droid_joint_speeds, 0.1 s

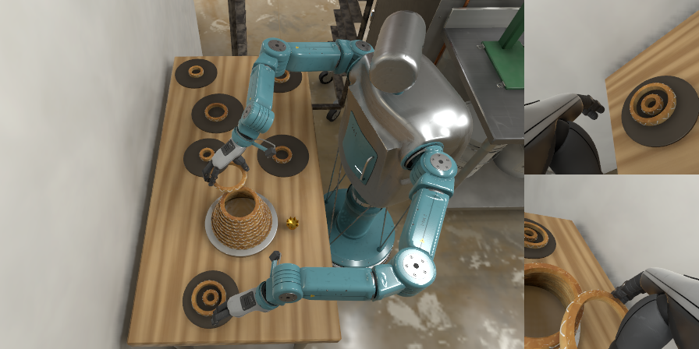R joints 112 7 -89 75 68 -77 64, 604 27 1061, 1 0 -100, 99 13 1, 96, tips 16 -14 122, 21 102 125, 5 103 125. L joints 101 54 -90 71 78 -56 21, 658 396 973, 0 0 -100, -100 0 0, 96, tips 15 30 112, 21 -123 113, 4 -124 114. Torso joints 261. Base. Camera 679 612 1976, -16 -51 -84, -96 29 1

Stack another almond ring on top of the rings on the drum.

[-0.03, -0.59, 0.04, -0.49, -0.07, -0.05, 0.09, 0.10, 0.000, 0.000, 0.000, 0.000, 0.000, 0.000, 0.000, 0.000, 0.000, 0.00, 0.00, 0.00, 0.00, 0.00, 0.00, 0.01, 0.00, 0.000, 0.000, 0.000, 0.000, 0.000, 0.000, 0.000, 0.000, 0.000, 0.000, 0.000, 0.000, 0.00]
